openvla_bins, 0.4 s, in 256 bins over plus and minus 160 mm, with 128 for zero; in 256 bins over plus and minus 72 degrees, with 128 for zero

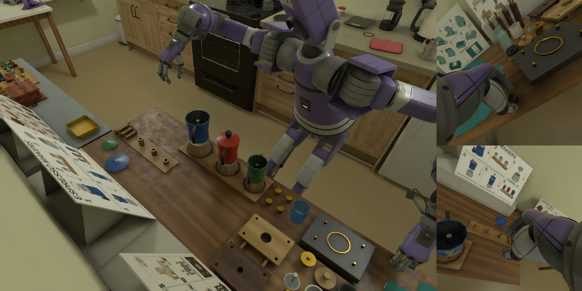R -176 -267 1032, 0 71 70, -80 42 -42, 34, tips 15 23 124, 23 72 126, 6 72 125, -10 40 66. L 545 340 796, 0 71 70, 67 -52 53, 34, tips 15 -22 124, 23 -71 126, 6 -71 125, -10 -40 66. Base. Camera 832, 0 -72 -70

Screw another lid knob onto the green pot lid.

128 128 128 128 128 128 91 128 128 128 128 128 128 128 128 128 128 128 128 128 130 130 128 128 128 86 128 127 128 128 130 128 128 130 128 128 128 128 128 128 128
